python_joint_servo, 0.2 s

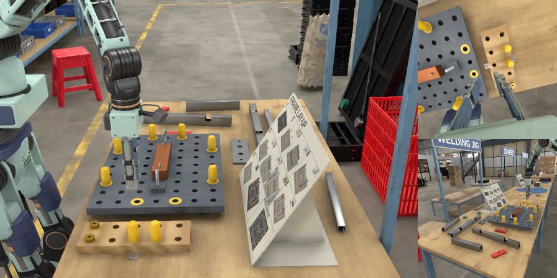R joints 19 46 -29 92 27 50 -59, 449 -340 970, -1 1 -100, -1 -100 -1, 37. Torso joints 450. Base. Camera 634 -1331 1523, 0 91 -42, 100 -1 -2
arm.servo_j([0.331, 0.802, -0.509, 1.602, 0.479, 0.877, -1.022])
arm.gripper.move(0.037)
torso.move(0.450)
base.move(0.000, 0.000, 0.000)

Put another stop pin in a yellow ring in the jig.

arm.servo_j([0.413, 0.922, -0.494, 1.365, 0.482, 0.974, -1.008])
